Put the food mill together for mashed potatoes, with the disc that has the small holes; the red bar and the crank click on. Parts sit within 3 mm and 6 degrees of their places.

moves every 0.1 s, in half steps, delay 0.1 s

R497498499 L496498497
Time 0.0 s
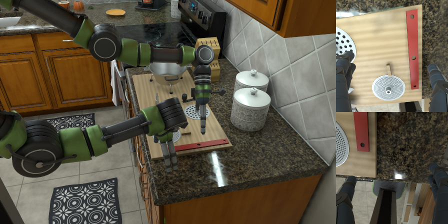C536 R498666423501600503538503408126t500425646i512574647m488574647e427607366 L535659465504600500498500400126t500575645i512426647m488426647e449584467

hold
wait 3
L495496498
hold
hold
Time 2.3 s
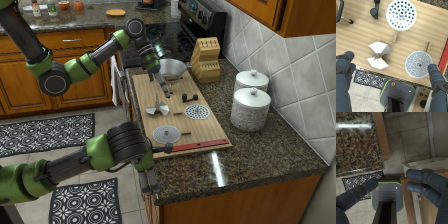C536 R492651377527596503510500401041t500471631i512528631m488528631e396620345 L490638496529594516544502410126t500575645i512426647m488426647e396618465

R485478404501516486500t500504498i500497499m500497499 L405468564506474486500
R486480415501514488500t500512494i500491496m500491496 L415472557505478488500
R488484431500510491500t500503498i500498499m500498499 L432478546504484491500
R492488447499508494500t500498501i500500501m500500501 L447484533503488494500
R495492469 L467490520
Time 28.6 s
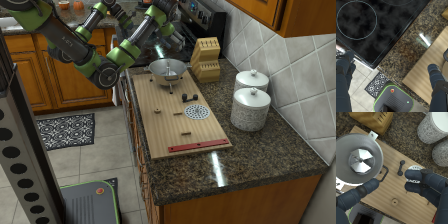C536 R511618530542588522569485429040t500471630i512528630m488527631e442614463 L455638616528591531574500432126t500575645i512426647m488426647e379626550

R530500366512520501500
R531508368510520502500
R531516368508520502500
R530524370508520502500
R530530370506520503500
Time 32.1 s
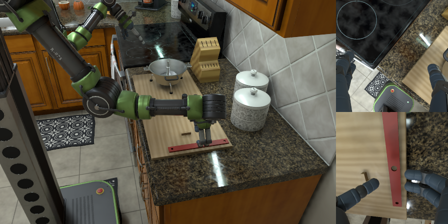C536 R531670448497599515522516404040t500471629i512528630m488527631e451614431 L455638616528591531574500432126t500575645i512426647m488426647e379626550

R495556503t500502500i500499500m500498500
R496550502m500501500
R497534499
R497522499m500501500
hold
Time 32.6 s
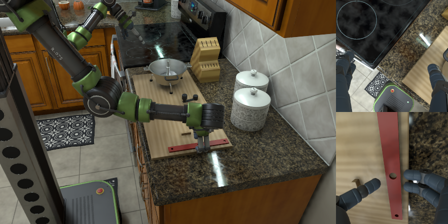C536 R531680449496599516522516404037t500473629i512527630m488526630e452613431 L455638616528591531574500432126t500575645i512426647m488426647e379626550

hold
hold
hold
Rt500504500i500496501m500496501
Rt500505500
Rt500505500i500495500m500495500
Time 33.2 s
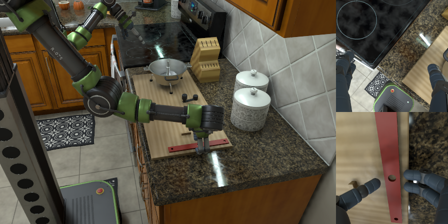C536 R531680448497599515522516404033t500475629i512525630m488525630e452613431 L455638616528591531574500432126t500575645i512426647m488426647e379626549

Rt500505500i500495500m500495500
Rt500505500i500495500m500495500
Rt500505500i500495500m500495500
Rt500505500i500495500m500495500
Rt500505500i500495500m500495500
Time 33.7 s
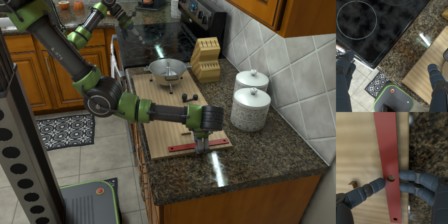C536 R531680449497599515522516404018t500483629i512518631m488517631e452613431 L455638616528591531574500432126t500575645i512426647m488426647e379626550

Rt500505500i500501500m500501500
Rt500502499i500499499m500499499
Rt500505496i500495497m500495497
Rt500508494i500491496m500491496
Rt500510494i500491496m500491496
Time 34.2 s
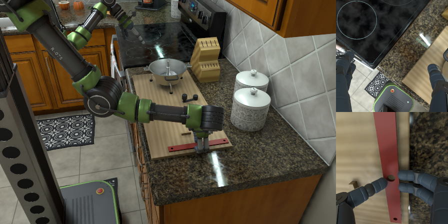C536 R531680449497599516522516404016t500484629i512517630m488517630e452613431 L455638616528591531574500432126t500575645i512426647m488426647e379626550

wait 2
R496488502
R495476507
R491462530
R483454557
R476448586
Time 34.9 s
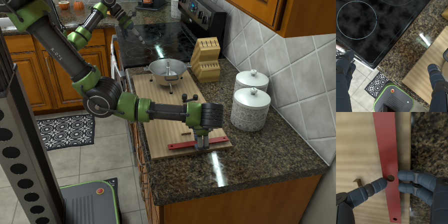C536 R530676453497599515522516404016t500484629i512517630m488517630e449615432 L455638616528591531574500432126t500575645i512426647m488426647e379626550

R470444609500502500500
R466446623
R464448628
R464452628
R464452628
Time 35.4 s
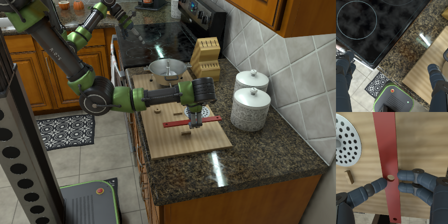C536 R524666475497599515521515403016t500484629i512517630m488517630e444618441 L455638616528591531574500432126t500575645i512426647m488426647e379626549

R464454628502502499500
R464454628
R465456630
R464458631
R464460631
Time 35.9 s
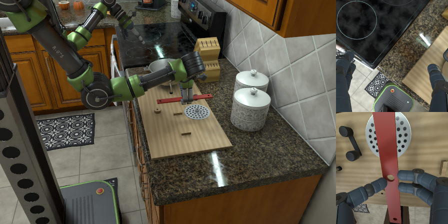C536 R518656502498599515520515403016t500484629i512517630m488517630e442617450 L455638616528591531574500432126t500575645i512426647m488426647e379626549

R464460631502502499500
R465460630
R464462631
R464464631
R464466631502502499500
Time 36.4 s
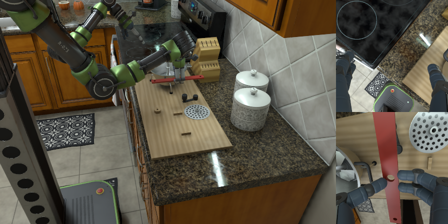C536 R511649530498599515519515403016t500484629i512517630m488517630e443614462 L455638616528591531574500432126t500575645i512426647m488426647e379626549

R464468633
R464472631
R465480621
R469488607
R475500581
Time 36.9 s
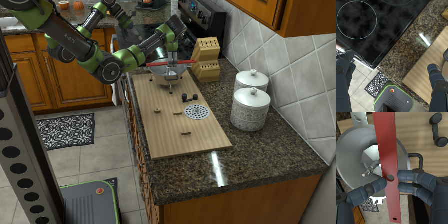C536 R503643560498599515518515403016t500484629i512517630m488517630e446606476 L455638617528591531574500432126t500575645i512426647m488426647e379626549

R483508557
R489510531
hold
hold
hold
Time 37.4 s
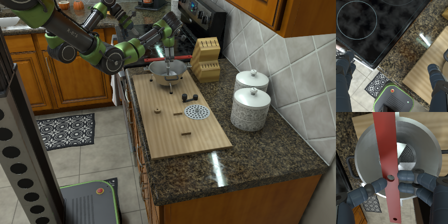C536 R501645568498599515519515403016t500484629i512517630m488517630e446604480 L455638616528591531574500432126t500575645i512426647m488426647e379626549

hold
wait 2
R497496495
hold
hold
R500498496
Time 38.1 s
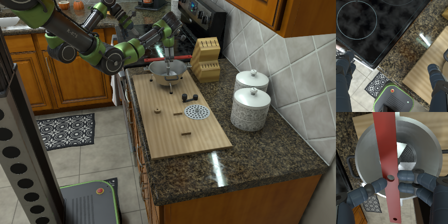C536 R501645568498599516519516403016t500484629i512517630m488517630e446604480 L455638616528591531574500432126t500575645i512426647m488426647e379626549

hold
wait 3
R496502497501502502500
R496508497
R495512496
R498512496503500501500
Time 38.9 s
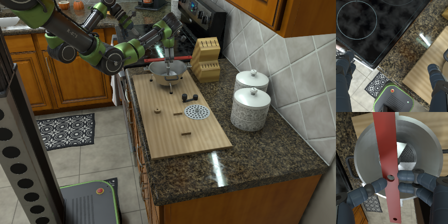C536 R501646568498599516518516403016t500484629i512517630m488517630e446604480 L455638616528591531574500432126t500575645i512426647m488426647e379626549

R498512496
R498512496
R498512496
R498514496
R498514496
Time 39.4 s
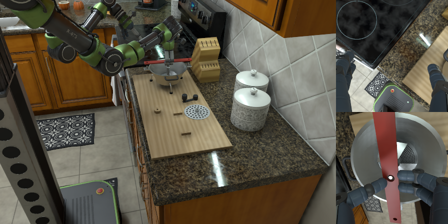C536 R501649568497599517518517403016t500484629i512517630m488517630e445605479 L455638616528591531574500432126t500575645i512426647m488426647e379626549

hold
hold
hold
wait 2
R499500498
R499502498
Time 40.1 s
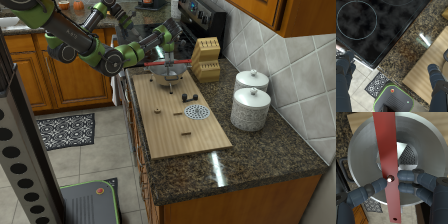C536 R501651568497599517518517403016t500484629i512517630m488517630e445605479 L455638616528591531574500432126t500575645i512426647m488426647e379626549

R499506498
R496508497
R496510497
R496512497
R496512497
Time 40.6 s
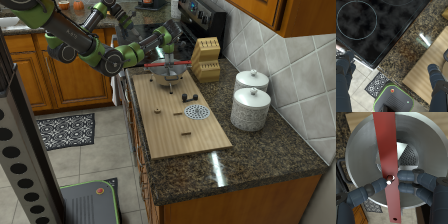C536 R501653568497599517518517403016t500484629i512517630m488517630e445605479 L455638616528591531574500432126t500575645i512426647m488426647e379626549

R496514497t500511493i500492497m500492497
R498512496
R498512496
R498512496
R498514496
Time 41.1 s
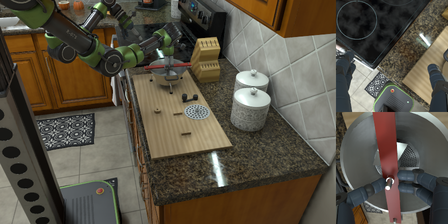C536 R501655568498599517518517403016t500483629i512517630m488517630e445605479 L455638616528591531574500432126t500575645i512426647m488426647e379626549

R498498496
hold
hold
R499498498
hold
